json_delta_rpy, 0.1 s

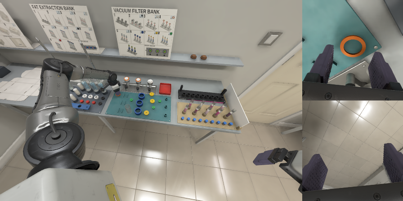R 464 -138 1199, 0 0 -100, 0 -100 0, 94. L 285 721 831, 0 -1 -100, 5 100 -1, 60. Head 55 54. Camera 201 60 1515, 33 48 -81, 82 -57 0

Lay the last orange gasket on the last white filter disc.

{"left": {"position": {"x": -1.4, "y": -0.4, "z": -6.0}, "rotation": {"roll": 0.7, "pitch": 0.2, "yaw": 0.0}}}
